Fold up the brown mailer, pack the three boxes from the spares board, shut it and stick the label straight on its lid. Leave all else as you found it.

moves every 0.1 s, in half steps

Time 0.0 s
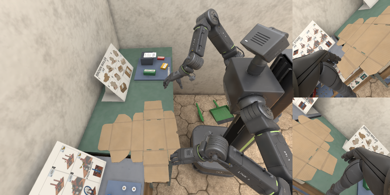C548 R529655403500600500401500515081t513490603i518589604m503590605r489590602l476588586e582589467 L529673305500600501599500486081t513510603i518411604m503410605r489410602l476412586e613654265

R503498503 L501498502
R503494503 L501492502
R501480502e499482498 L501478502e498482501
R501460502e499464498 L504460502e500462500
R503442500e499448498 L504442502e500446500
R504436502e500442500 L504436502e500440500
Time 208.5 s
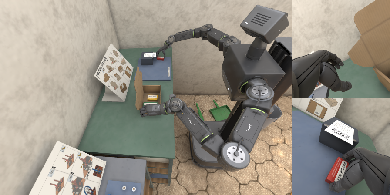C548 R518703554494597477403500523063t513503605i518579605m504579605r489575602l477575592e611640535 L488668369457587524590544501045t512489605i518432606m504432606r490432603l477430591e571645296

Rm500491500r501497500
Rt500523498
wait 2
R507484496
R516468494
R529446491
R539428488
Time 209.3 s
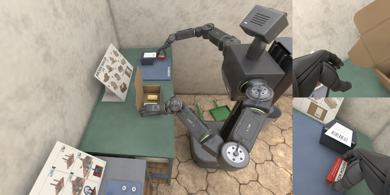C548 R520698554494597477403500523063t513503605i518578605m504579605r489574602l477575592e613639536 L488668369457587524590544501045t512489605i518432606m504432606r490432603l477430591e571645296

R541406481
R537392472
R526394450500498500500
R511410426500496500500
R496438399
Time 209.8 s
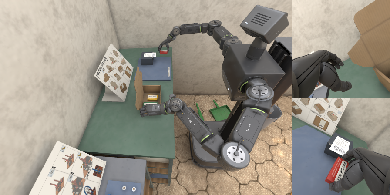C548 R526681546494597477403500522063t513503605i518578605m504579605r490574602l477575592e624635537 L488668369457587524590544501045t512489605i518432606m504432606r490432603l477430591e571645296

R484464381500494500500
R478484367500494500500
R473492361498492501500
R473496361498492501500
R473496361
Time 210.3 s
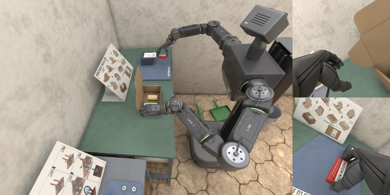C548 R521678524495597477402500519063t513503605i518578605m504579605r490574602l477575592e621634537 L488668369457587523590544501045t512489605i518432606m504432606r490432603l477430591e571645296

R473496361500492500500e443496491 Le497500503
R473496361
R473496361500492500500
R474498360
R474498360498492501500
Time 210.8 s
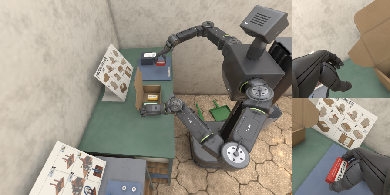C548 R515678495497597477401500515063t513503605i518578605m504579605r490574602l477575592e609634535 L488668369457587523590544501045t512489605i518432606m504432606r490432603l477430591e571645296

R473498361498492501500e412498472
R473498361e407496463
R473496361500494500500e403494456
R473496361500494500500e401498450
R474496363500492500500e402496442
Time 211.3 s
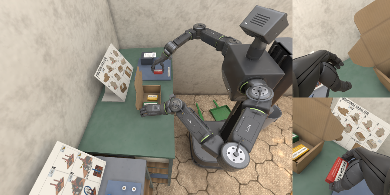C548 R508677469498597477401500510063t513503605i518578605m504579605r490574602l477575592e592634528 L488668369457587523590544501045t512489605i518432606m504432606r490432603l477430591e571645296

R474498363e402500436
R474500363498494501500e403500427
R473502361e405498418
R471504363
R471506363
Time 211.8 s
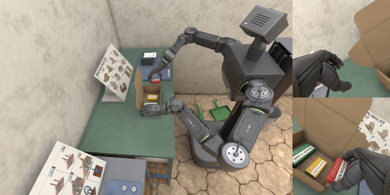C548 R502678443499597476400500507063t513503605i518578605m504579605r490574602l477575592e574633515 L488668369457587524590544501045t512489605i518432606m504432606r490432603l477430591e571645296

R470504364
R472504364
R472504364e429504387
R472506364e438504379
R473506371e447502383
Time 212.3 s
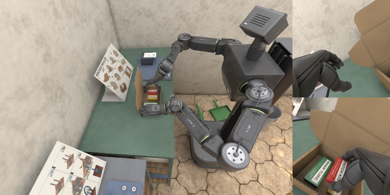C548 R496679417499597476400500507063t513503605i518578605m504579605r490574602l477575592e559634495 L488668368457587524590544501045t512489605i518432606m504432606r490432603l477430591e571645296

R480504405
R489502444
hold
hold
Rt499523498i499485501m499491499r502497500
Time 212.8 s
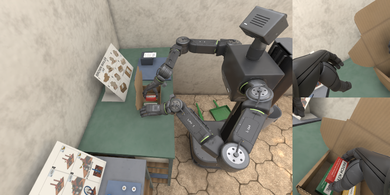C548 R494680408498597476400500507063t513503605i518578605m504579605r490574602l477575592e554634484 L488668368457587524590544501045t512489605i518432606m504432606r490432603l477430591e571645296

hold
R501504502
R497532503
R490564503
R488584505
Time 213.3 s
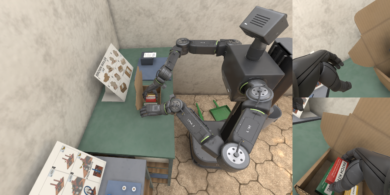C548 R493685408498597476400500507063t512503605i518578606m503579605r490574602l477575592e554636484 L488668368457587524590544501045t512489605i518432606m504432606r490432603l477430591e571645295

R490586503
R495572504t502524498i499486500m499492499
R500556503t501518499i499490500m499494499r501498500
R501534502t500506500i500497500m500498500r500499500
Rt499500500i500501500m500501500r500501500
